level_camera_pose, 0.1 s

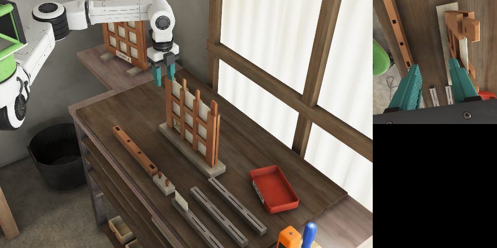R -79 823 1222, 0 100 0, 81 0 58, 42. Base. Camera 1980, 0 64 77, 100 0 0
R480706555500600500581500558042 B500500500

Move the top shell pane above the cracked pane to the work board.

R489706561500600500581500558042
